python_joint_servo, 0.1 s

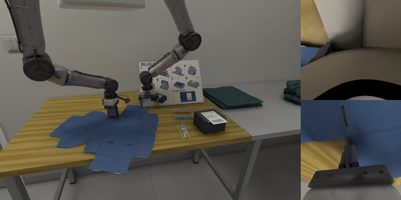R joints -15 10 -91 78 -16 -68 -133, -101 26 27, 0 1 -100, 77 -64 -1, 2. L joints -4 43 -107 94 -14 -63 -106, -101 273 32, -1 16 -99, 61 78 12, 94. Torso joints 649. Base. Camera 739 -236 480, -78 48 -40, 52 85 -1
right.servo_j([-0.260, 0.170, -1.585, 1.354, -0.283, -1.191, -2.326])
right.gripper.move(0.002)
left.servo_j([-0.064, 0.753, -1.870, 1.645, -0.249, -1.096, -1.852])
left.gripper.move(0.094)
torso.move(0.649)
base.move(0.000, 0.000, 0.000)

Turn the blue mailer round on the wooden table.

right.servo_j([-0.261, 0.187, -1.575, 1.335, -0.279, -1.249, -2.327])
right.gripper.move(0.000)
left.servo_j([-0.053, 0.790, -1.871, 1.622, -0.250, -1.017, -1.834])
